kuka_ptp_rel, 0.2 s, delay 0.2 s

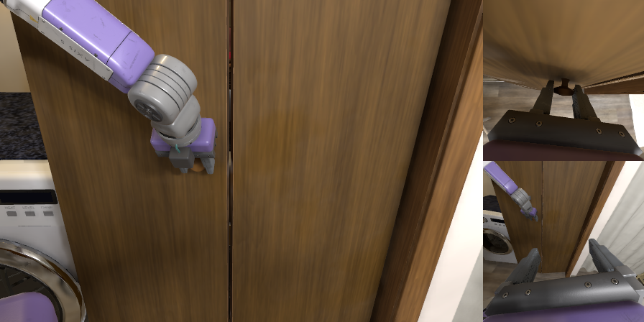R joints 9 21 -3 143 95 54 -11, 375 -32 1184, 39 88 -27, 89 -28 35, 94. L joints 86 51 52 117 46 -51 113, 370 537 963, 33 48 -81, 86 -51 5, 38. Torso joints 374. Camera 192 -63 1311, 36 80 -48, 92 -40 1

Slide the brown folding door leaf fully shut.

R: PTP_REL {A1 -0.04, A2 0.00, A3 0.02, A4 -0.06, A5 0.01, A6 -0.05, A7 0.09}
L: PTP_REL {A1 -1.58, A2 0.94, A3 -0.31, A4 -4.16, A5 2.79, A6 -0.22, A7 -1.02}
L: GRIP(0.0)
